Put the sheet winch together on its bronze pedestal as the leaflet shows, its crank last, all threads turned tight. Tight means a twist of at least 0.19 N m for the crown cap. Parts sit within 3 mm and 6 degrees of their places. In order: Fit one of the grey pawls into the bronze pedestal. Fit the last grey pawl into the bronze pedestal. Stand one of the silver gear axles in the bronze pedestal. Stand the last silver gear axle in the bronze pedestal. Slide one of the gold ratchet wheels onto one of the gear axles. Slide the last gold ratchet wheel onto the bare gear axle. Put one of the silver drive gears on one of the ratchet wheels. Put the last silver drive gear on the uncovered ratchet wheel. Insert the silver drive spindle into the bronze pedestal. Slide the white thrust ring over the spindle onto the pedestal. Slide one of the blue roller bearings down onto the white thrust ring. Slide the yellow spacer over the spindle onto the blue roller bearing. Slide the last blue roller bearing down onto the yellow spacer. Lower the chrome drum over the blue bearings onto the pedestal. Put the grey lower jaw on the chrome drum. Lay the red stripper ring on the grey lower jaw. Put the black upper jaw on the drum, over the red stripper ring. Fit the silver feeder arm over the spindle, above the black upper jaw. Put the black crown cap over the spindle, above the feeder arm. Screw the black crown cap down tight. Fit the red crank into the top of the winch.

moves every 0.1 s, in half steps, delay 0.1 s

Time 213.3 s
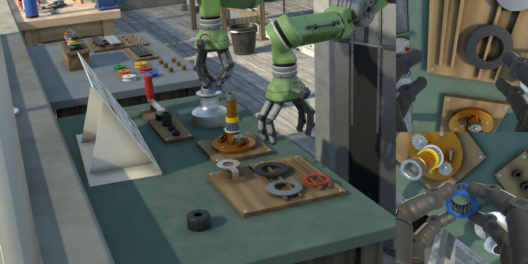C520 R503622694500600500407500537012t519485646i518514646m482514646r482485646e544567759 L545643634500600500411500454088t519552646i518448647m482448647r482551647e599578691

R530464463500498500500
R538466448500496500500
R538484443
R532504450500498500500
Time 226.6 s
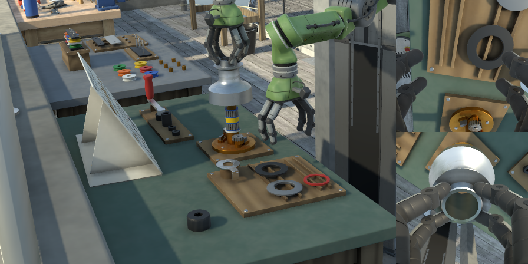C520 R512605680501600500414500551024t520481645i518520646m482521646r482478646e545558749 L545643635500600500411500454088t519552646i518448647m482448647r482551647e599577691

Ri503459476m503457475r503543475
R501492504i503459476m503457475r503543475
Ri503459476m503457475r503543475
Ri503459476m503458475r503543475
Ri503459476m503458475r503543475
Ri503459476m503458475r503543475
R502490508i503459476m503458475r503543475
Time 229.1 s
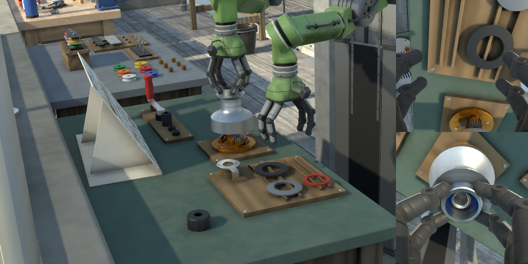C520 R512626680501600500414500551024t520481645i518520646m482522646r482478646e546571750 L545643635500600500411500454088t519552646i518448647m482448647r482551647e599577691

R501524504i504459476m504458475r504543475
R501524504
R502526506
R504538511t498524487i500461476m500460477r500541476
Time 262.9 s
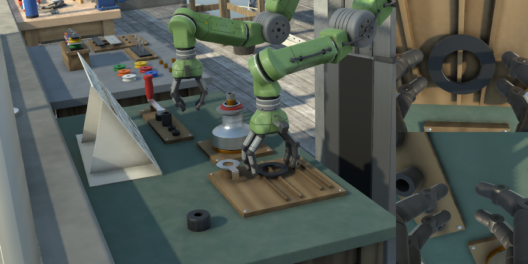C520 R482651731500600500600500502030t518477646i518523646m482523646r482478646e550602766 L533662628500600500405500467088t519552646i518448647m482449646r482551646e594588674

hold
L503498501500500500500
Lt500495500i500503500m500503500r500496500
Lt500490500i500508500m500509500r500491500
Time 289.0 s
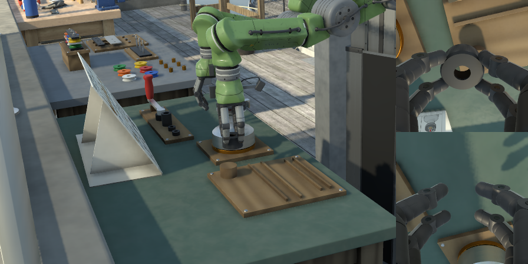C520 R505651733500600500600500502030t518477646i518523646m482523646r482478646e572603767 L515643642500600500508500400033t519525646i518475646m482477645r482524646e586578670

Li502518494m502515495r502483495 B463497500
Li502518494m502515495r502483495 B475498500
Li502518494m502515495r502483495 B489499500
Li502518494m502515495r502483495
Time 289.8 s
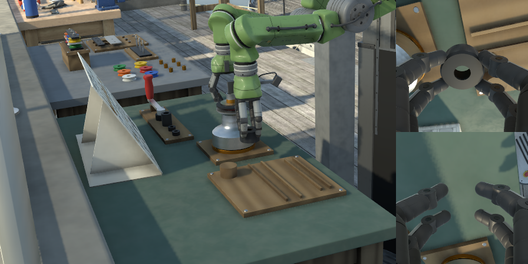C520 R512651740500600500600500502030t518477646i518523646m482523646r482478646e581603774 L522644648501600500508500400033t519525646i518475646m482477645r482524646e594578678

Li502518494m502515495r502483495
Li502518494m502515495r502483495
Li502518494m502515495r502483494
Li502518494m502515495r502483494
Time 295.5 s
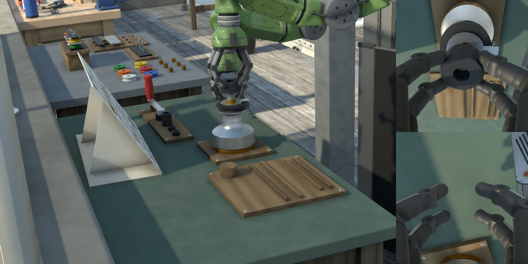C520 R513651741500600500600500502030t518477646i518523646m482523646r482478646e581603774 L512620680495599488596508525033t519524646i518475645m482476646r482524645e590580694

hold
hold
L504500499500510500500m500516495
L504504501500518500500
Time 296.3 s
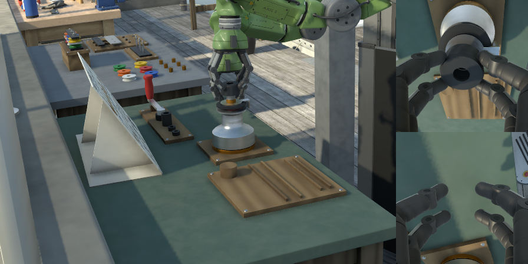C520 R513651740500600500600500502030t518477646i518523646m482523646r482478646e581603774 L513622681494599488598508518033t519524646i518475645m482475646r482524645e591581694

L502516499501500502500
L502514499
L504508499
hold
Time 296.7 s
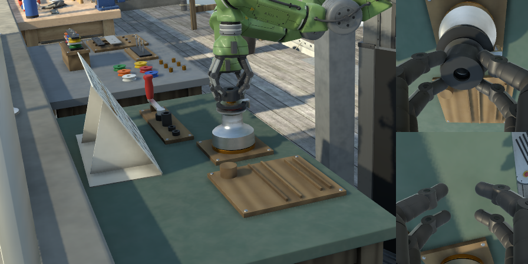C520 R513651740500600500600500502030t518477646i518523646m482523646r482478646e581603774 L512626680493599489598509518033t519524646i518476645m482476646r482524646e591583694

hold
L502498499
hold
L502500499
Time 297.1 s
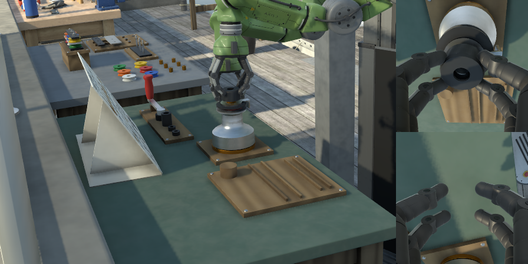C520 R513651740500600500600500502030t518477646i518523646m482523646r482478646e581603774 L512626680494599489598508518033t520524646i518476645m482476646r482524646e591582694

hold
Lt499490496i500514496m500513496r500485495
Lt500496499i500506499m500506499r500494499
Lt500501500i500500501m500499500r500501500
Lt500501500i500499500
Lt500501500i500498500m500498500r500501500
Lt500502500i500498500m500498500r500502500
Lt500504500i500496500m500496500r500503500
Li500496500m500496500r500503500
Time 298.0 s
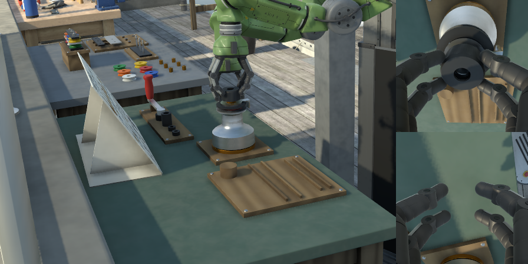C520 R513651740500600500600500502030t518477646i518523646m482523646r482478646e581603774 L512626680494599489598508518039t520527646i518473646m482473646r482527646e591582694

Lm500498500
Lt499501500i500499500m500498500r500502500
Lt499501500i500499500
L504500499506500498500i500499501r500502501
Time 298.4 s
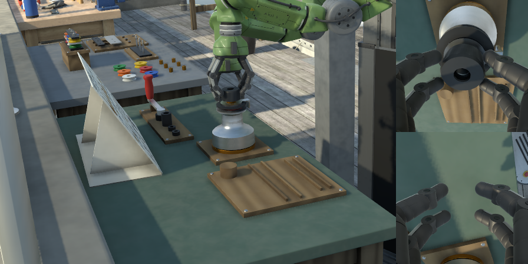C520 R513651740500600500600500502030t518477646i518523646m482523646r482478646e581603774 L512626680494599489598508518045t519531646i518470646m482469646r482530646e591583694

L503502497511500494500t499501501
L501504497514502491500m500499501
L501502497516502493500
L503498497513500494500
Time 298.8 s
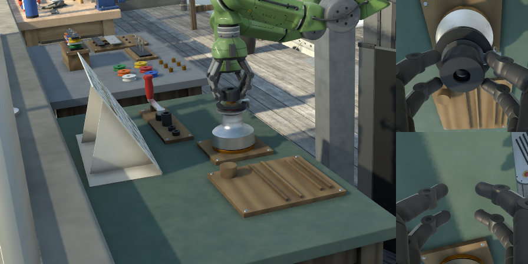C520 R513651740500600500600500502030t518477646i518523646m482523646r482478646e581603774 L512627680499600498598502517048t518532647i518468647m482468647r482532647e588580691

hold
L504498501
hold
Lt500499500i500501500m500501500r500499500
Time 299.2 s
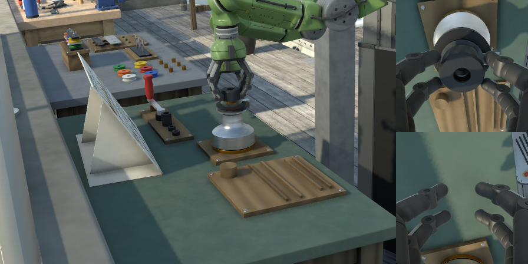C520 R513651740500600500600500502030t518477646i518523646m482523646r482478646e581603774 L513626680500600500598500518048t518532647i518468647m482468647r482532647e587579691

hold
L502498499501498502500r500499500
L502498499501482502500
L504500499500458500500
L504498499500444500500
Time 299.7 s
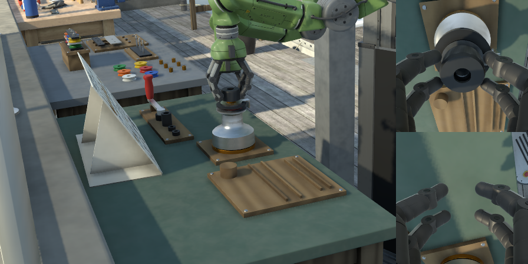C520 R513651740500600500600500502030t518477646i518523646m482523646r482478646e581603774 L512627680500600500596500526046t518531647i518469647m482469647r482531647e588580691

L502498499500444500500
L503498501500462500500
L503498501500484500500
L504498501500496500500
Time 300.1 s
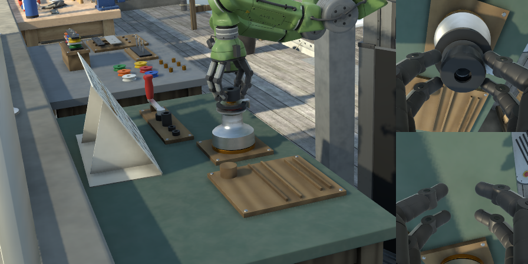C520 R513651740500600500600500502030t518477646i518523646m482523646r482478646e581603774 L512626680500600500583500556046t518531647i518469647m482469647r482531647e587580691

Lt500498500i500502500m500502500r500498500
Lt500494500i500505500m500506500r500495500
Li500505500r500495500
Lt500494500i500505500m500506500r500495500
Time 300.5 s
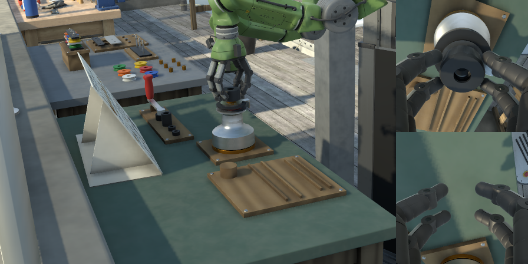C520 R513651740500600500600500502030t518477646i518523646m482523646r482478646e581603774 L512626680500600500582500557040t518528647i518472647m482472647r482528647e587580691

Lt500498499i500502499m500503499r500498499
Lt500492498i500509498m500510497r500491498
Lt500487496i500516495m500517494r500484495
Lt500488496i500514496m500515495r500487496
L502498499500504500500m500514496
L502498499500538500500
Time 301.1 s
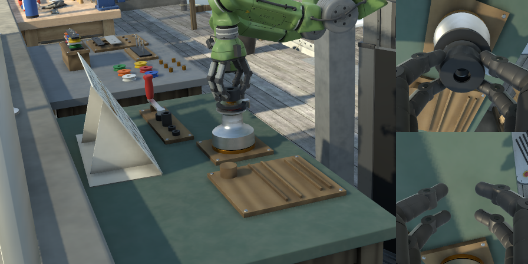C520 R513651740500600500600500502030t518477646i518523646m482523646r482478646e581603774 L513627680500600500583500556035t519526647i518475646m482475646r482524646e587580691

L502498499499582503500
L502498499499608503500
L502498499500616500500t500488497i500515496m500516496r500486496
L502498499500616500500t500487496i500517494m500518494r500484495
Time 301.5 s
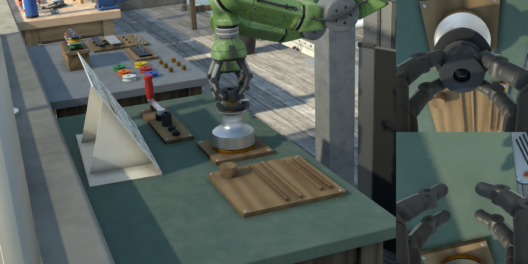C520 R513651740500600500600500502030t518477646i518523646m482523646r482478646e581603774 L512627680500600500600500501035t519526646i518475646m482475646r482524646e588579691

L504498499500616500500t500485495i500519493m500520493r500483494
L504498499500616500500
L504498499500616500500i500519494
L504498499500616500500m500519494
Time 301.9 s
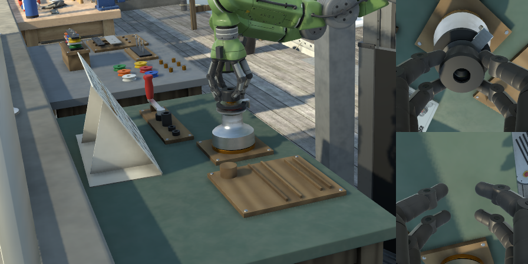C520 R513651741500600500600500502030t518477646i518523646m482523646r482478646e581603774 L512627680500600500568500427034t519525646i518475646m482476646r482523646e588577691

Re497502499 L504498499500616500500e503480501
L504498499501616502500
L504498499501616502500
L506498498498616501500
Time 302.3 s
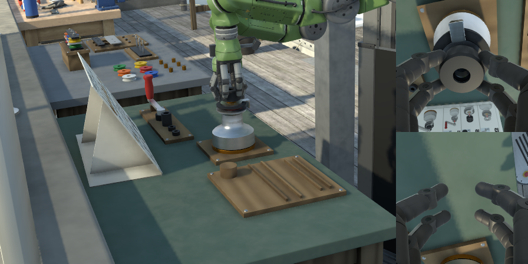C520 R513651741500600500600500502030t518477646i518523646m482523646r482478646e581603774 L512627680500600501491501400034t519525646i518475646m482475646r482523646e589573691

L506498498498618501500
L504498499500616500500
L505498496500616500500
L505498496499616503500
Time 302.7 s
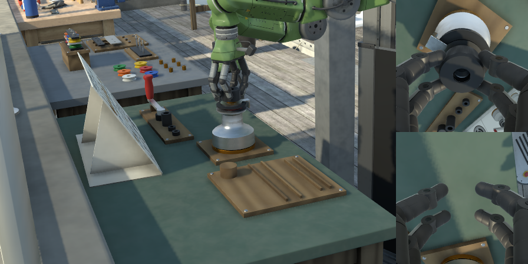C520 R513651741500600500600500502030t518477646i518523646m482523646r482478646e581603774 L512627681500600500420501440034t519525646i518475646m482475646r482523646e589570691

Re497502499 L503498497499616503500e502476499
L503498497500618500500
L503498497500616500500
L503498497500616500500
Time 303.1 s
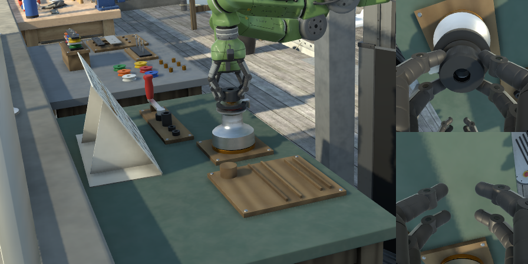C520 R513651741500600500600500502030t518477646i518523646m482523646r482478646e581603774 L512627681500600500402500520034t519525646i518475646m482475646r482523646e589566691

L503498497499616503500
L503496497499616503500e500498500
L503496495501618502500
L501498496500618500500e497500497
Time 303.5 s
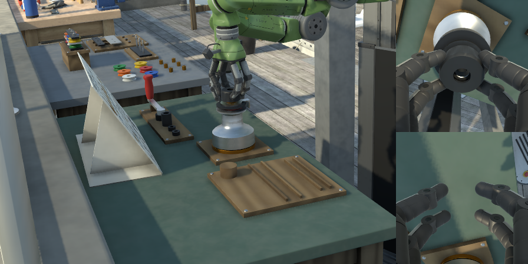C520 R513651741500600500600500502030t518477646i518523646m482523646r482478646e581603774 L513627681500600500449500586034t519525646i518475646m482476646r482524646e589564691

Re500492500 L501498497500614500500t499486496i501519494m501519494r501483495e496504499
L501496497500578500500i501519494m501519494r501483495
Re500496500 L501496497501534502500i501519494m501519494r501483495e499490498
Li501519494m501519494r501483495
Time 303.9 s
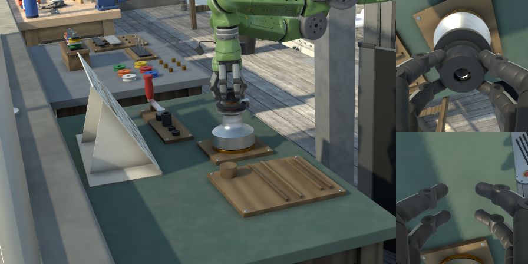C520 R513651740500600500600500502030t518477646i518523646m482523646r482478646e581603774 L513627680500600500512500599034t519526646i518475646m482476646r482524646e589564691

Li501518494m501519494r501483495
Lt499487496i501516495m501516495r501485496
Lt500495498i500507498m500507498r500494498
Lt500501500i500499500m500499500r500501500
Lt500501500m500499500
Lt500501500i500498500m500498500r500501500
Lt500501500i500498500m500498500r500501500
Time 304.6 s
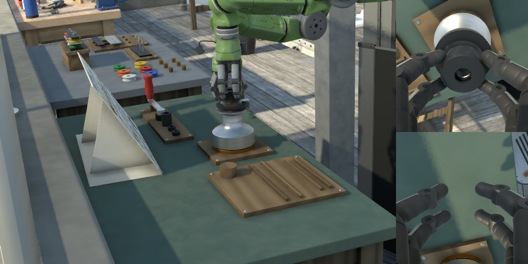C520 R513651740500600500600500502030t518477646i518523646m482523646r482478646e581603774 L512627680500600500513500599041t519529647i518472646m482473647r482528646e589564691

Lt500502500i500497500m500497500r500502500
Lt500502500r500502500
Lt500501500r500502500
hold
L504500501500496500500
L504500501500464500500i500499500m500499500
L504500501500422500500m500498500
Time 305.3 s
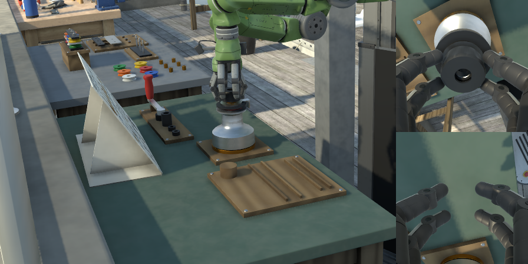C520 R513651740500600500600500502030t518477646i518523646m482523646r482478646e581603774 L512627680500600500503500600044t519530647i518471646m482471647r482530646e589564691

L502498499500396500500t499500500r500501500
L502498499500388500500m500499500
L502498499500388500500
L504500501500388500500
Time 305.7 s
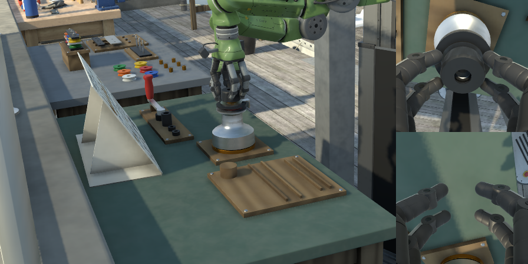C520 R513651740500600500600500502030t518477646i518523646m482523646r482478646e581603774 L512627680500600500433500574044t518530647i518470646m482470647r482530646e589568691

L504498501500390500500
L504498501500390500500
L502498499500388500500
L502500499500388500500
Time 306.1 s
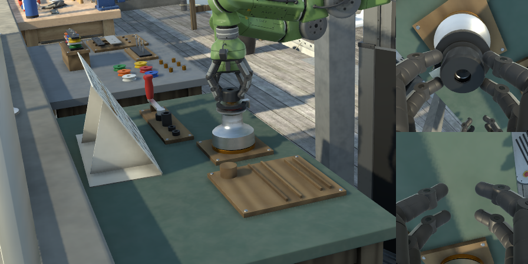C520 R513651740500600500600500502030t518477646i518523646m482523646r482478646e581603774 L512627680500600500400500503044t518530647i518470646m482470647r482530646e589571691

L502498499500388500500
L502498499500388500500
L503498501500390500500
L504500501500390500500
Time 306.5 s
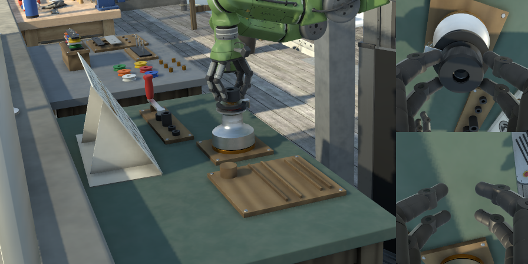C520 R513651740500600500600500502030t518477646i518523646m482523646r482478646e581603774 L512627680500600500428500430044t518530647i518470646m482470647r482530646e588574691

L504498501501388502500
L504498499500388500500
L502498499500388500500
L502498499500388500500
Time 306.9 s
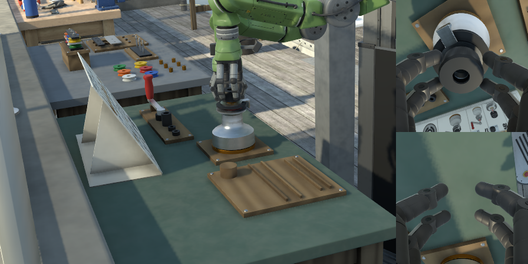C520 R513651740500600500600500502030t518477646i518523646m482523646r482478646e581603774 L512627680500600500501500400044t518530647i518470646m482470647r482530646e588577691

L502498499500390500500
L504498499500390500500
L504500501501388502500
L504498501501388502500
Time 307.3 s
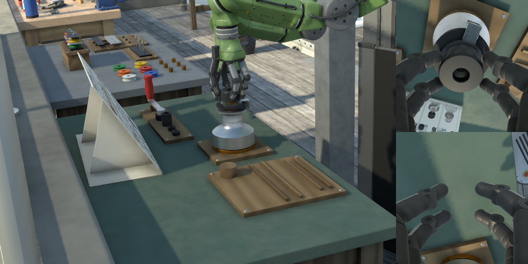C520 R513651740500600500600500502030t518477646i518523646m482523646r482478646e581603774 L512627680500600500572500431044t518530647i518470646m482470647r482530646e588579691

L503498501502388499500
L502498499502390499500
L502498499500388500500
L504500499500392500500
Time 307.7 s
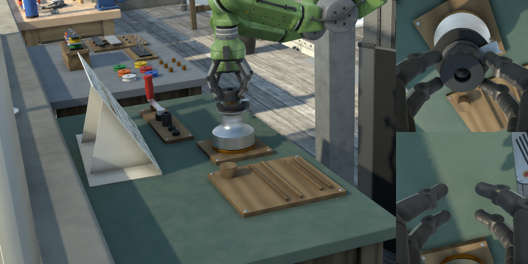C520 R513651740500600500600500502030t518477646i518523646m482523646r482478646e581603774 L512627680500600500600500504044t518530647i518470646m482470647r482530646e587581691

L504498499500426500500
L504498499500466500500
hold
Lt500498500i500501500m500502500r500499500
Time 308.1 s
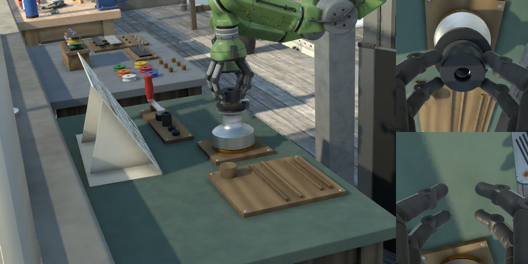C520 R513651740500600500600500502030t518477646i518523646m482523646r482478646e581603774 L512627680500600500593500538044t518530647i518470646m482470647r482530646e587582691

Lt500495500i500504500m500505500r500495500
Lt500495500
Lt500499500i500504500m500505500r500495500
Lt500499499i500500501m500501500r500499500
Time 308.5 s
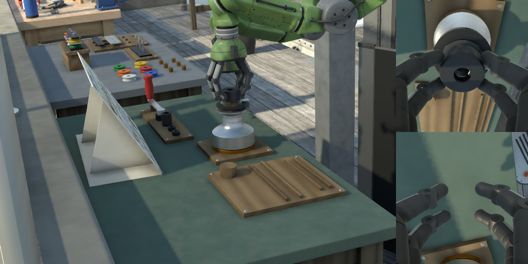C520 R513651740500600500600500502030t518477646i518523646m482523646r482478646e581603774 L512627680500600500593500537037t518527646i518474646m482475646r482525646e587582691

Lt500493498i500507498m500507498r500494498
Lt500488497i500513496m500513496r500487496
Li500514496m500514496r500487496
L503498501501504502500
L503498501501538502500r500489497
L503498501500582500500
L503498501498610501500
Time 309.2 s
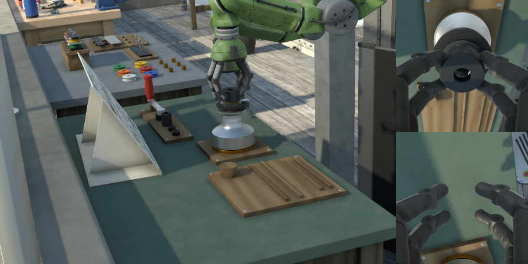C520 R513651740500600500600500502030t518477646i518523646m482523646r482478646e581603774 L512627680500600501598500520036t518526646i518474646m482476646r482524646e587581691

L503498501498616501500t500488497i500515496m500514496r500487497
L504498501500616500500t500487496i500517495m500516495r500485496
L504498501500616500500t500486496i500519494m500519494r500483495
L504498501500616500500
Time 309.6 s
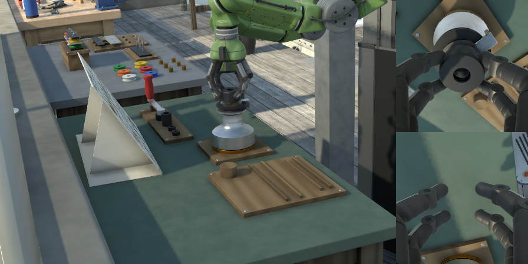C520 R513651740500600500600500502030t518477646i518523646m482523646r482478646e581603774 L512627680500600500581500441035t519525646i518474646m482475646r482523646e588580691

L504498501500616500500
L504498501500616500500
L506498500500618500500
L506498498500616500500
